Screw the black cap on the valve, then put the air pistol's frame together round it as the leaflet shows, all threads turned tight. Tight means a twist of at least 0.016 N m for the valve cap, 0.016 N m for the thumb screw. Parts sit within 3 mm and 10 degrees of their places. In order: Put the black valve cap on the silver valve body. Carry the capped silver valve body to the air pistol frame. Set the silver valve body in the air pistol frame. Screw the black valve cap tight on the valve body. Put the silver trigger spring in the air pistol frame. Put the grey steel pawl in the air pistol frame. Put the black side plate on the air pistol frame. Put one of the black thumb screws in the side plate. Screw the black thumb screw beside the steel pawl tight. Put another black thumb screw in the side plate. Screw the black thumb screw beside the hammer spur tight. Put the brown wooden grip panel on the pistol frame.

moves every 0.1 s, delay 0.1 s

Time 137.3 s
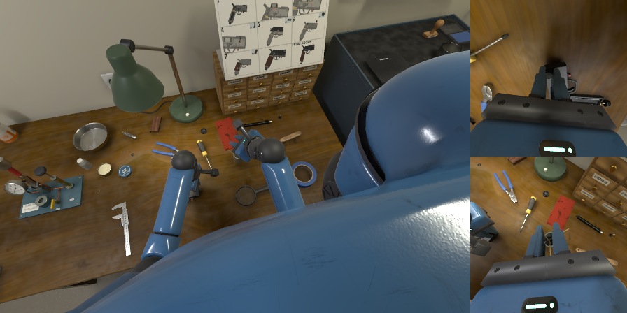C563 R501668351460572557561474575019e551647245 L462710323500600500462500408015e451647244 E471563

L500500501500558500500
L499500500500559500500
L498500500500558500500
L499500499500558500500
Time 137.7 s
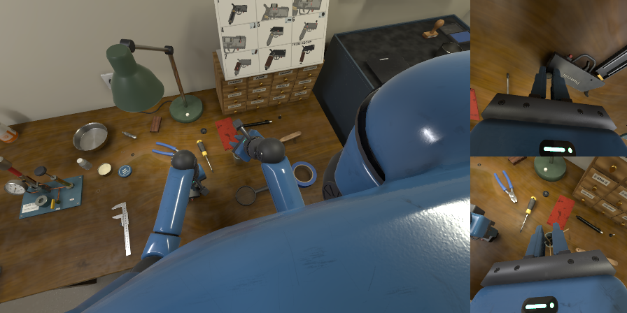C563 R501668351460572557561474575019e551647245 L462710323500600500408500462015e451647244 E471563

L499501499500559500500
L500501499500559501500
L501501500500554501500
L501501500500534500500
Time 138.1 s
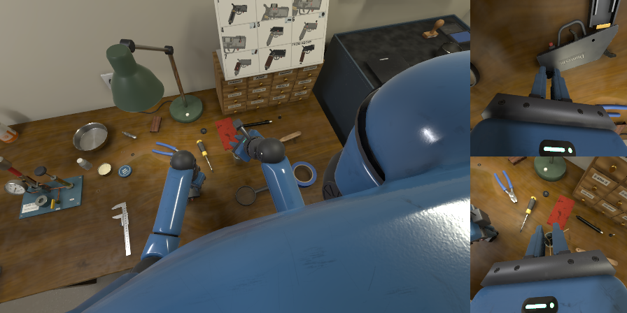C563 R501668351460572557561474575019e551647245 L461710323500600500418500557015e451648243 E471563

L500500500500512500500
hold
hold
L500499500500520500500
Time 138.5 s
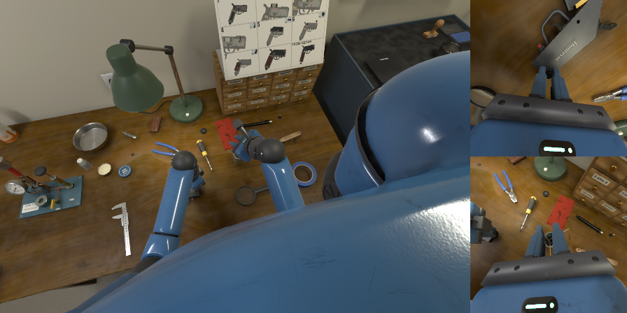C563 R501668351460572557561474575019e551647245 L461711322500600500431500572015e451648243 E471563

L500499500500541500500
L500499500500548500500
L500499500500549500500
L500499500500549500500
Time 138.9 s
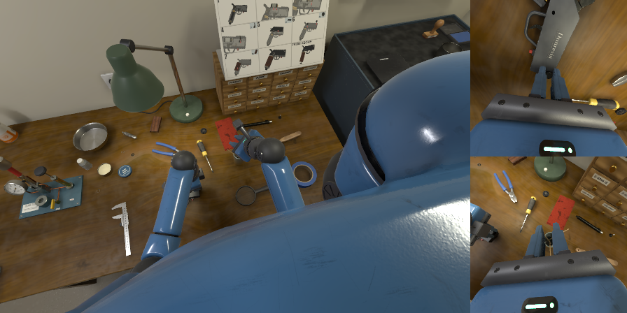C563 R501668351460572557561474575019e551647245 L461711322500600500482500598015e451648243 E471563

L500499501500549500500
L500499501500549500500
L500499500500549500500
L500499500500549500500
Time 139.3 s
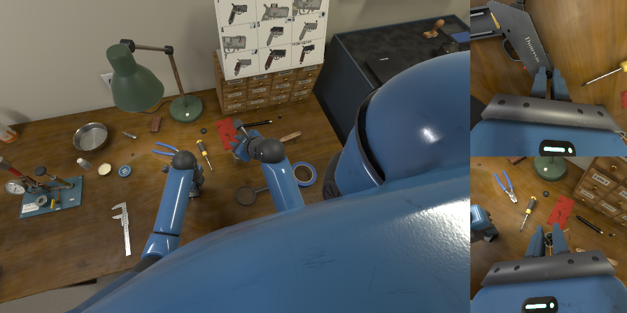C563 R501668351460572557561474575019e551647245 L461711323500600500555500584015e451647244 E471563

L500499500500549500500
L500499500500549500500
L500499500500545500510
L500499500500528500500
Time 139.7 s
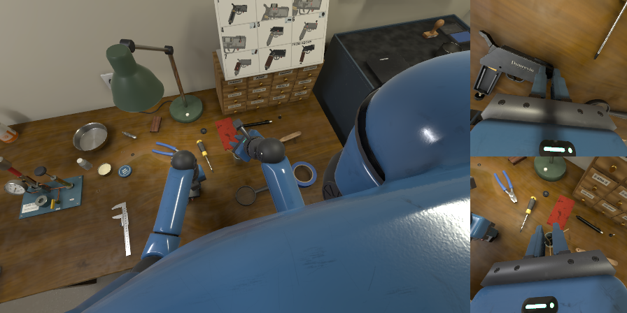C563 R501668351460572557561474575019e551647245 L461711323500600500597500525015e451647244 E471563

hold
hold
L500499500500500500500
hold
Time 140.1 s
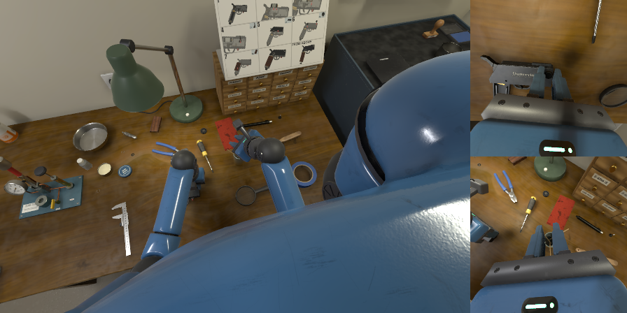C563 R501668351460572557561474575019e551647245 L461710323500600500600500509025e451647244 E471563

L500500499500496500500
L500500499500476500500
L501500499500455500500
L501500499500446500500
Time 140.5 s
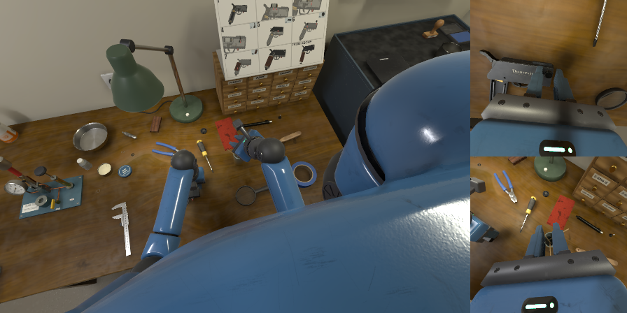C563 R501668351460572557561474575019e551647245 L461710323500600500597500524025e451647244 E471563

L500500500500444500500
L500500500500444500500
L500500500500444500500
L500500500500444500500
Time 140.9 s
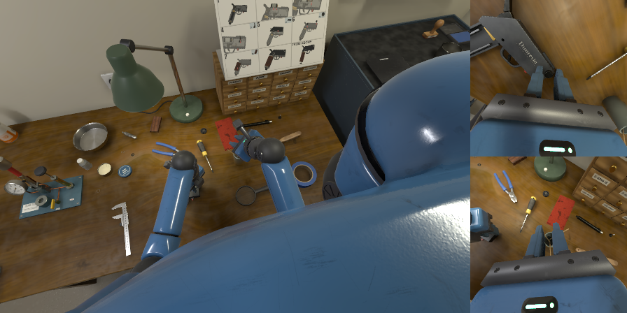C563 R501668351460572557561474575019e551647245 L462711323500600500537500593025e451648243 E471563

L500500500500444500500
L500500500500444500500
L500499500500444500500
L500499500500444500500
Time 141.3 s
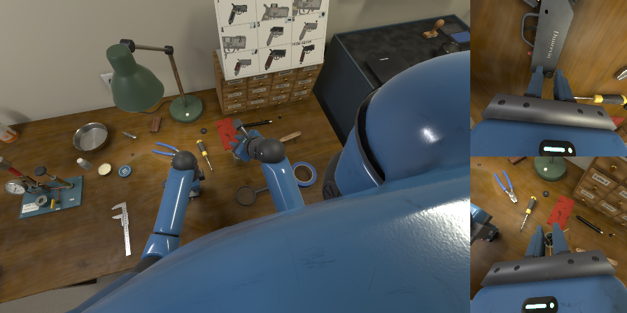C563 R501668351460572557561474575019e551647245 L462711323500600500454500589025e451648243 E471563

L500500500500444500500
L500500500500444500500
L500500500500445500500
L500500500500444499500
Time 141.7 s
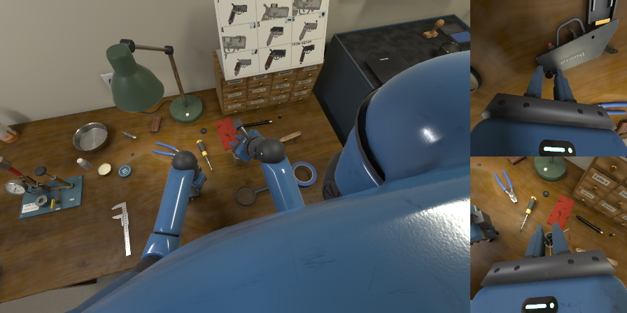C563 R501668351460572557561474575019e551647245 L462711323500600500403500524025e451647244 E471563

L500499500500444499500
L500499500500444500500
L500500500500444500500
L500500500500444500500
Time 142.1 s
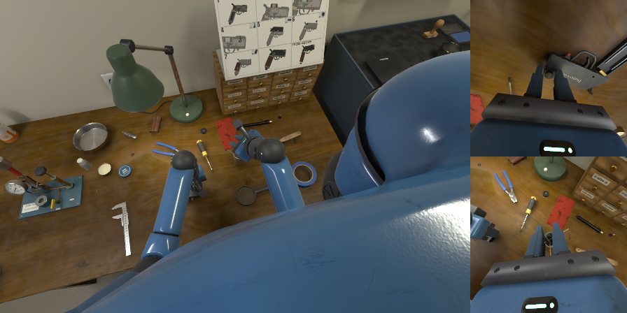C563 R501668351460572557561474575019e551647245 L462711323500600500419500442025e451647244 E471563

L500500499500444500500
L500500500500444500500
L500500500500448500500
L500499500500468500500
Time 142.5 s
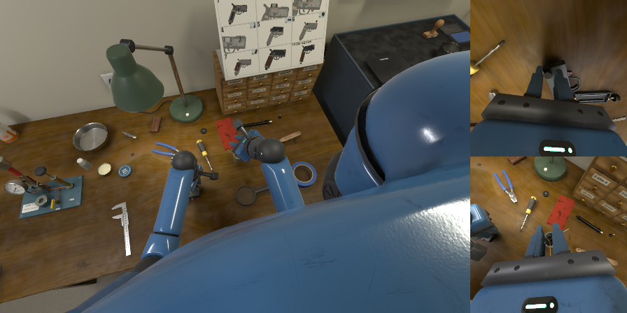C563 R501668351460572557561474575019e551647245 L462711323500600500490500401025e451647244 E471563

L500499500500489500488
L500500500
hold
hold
